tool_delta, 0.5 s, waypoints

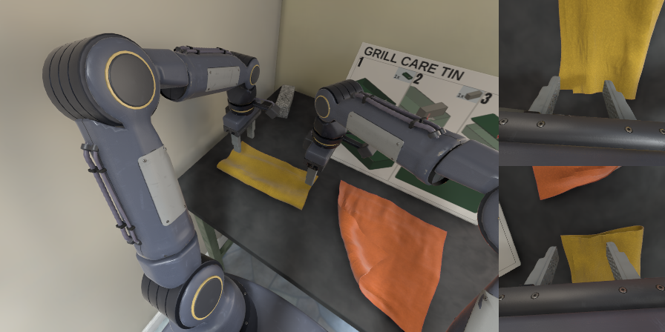R 175 497 392, 2 100 3, -56 4 -83, 64. L -15 497 505, 3 100 3, -55 4 -83, 57. Base. Head 35 50. Camera 1379, 0 77 64, 100 0 0

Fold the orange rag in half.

R617494480500500500490 L611485481500500500497 B500500500
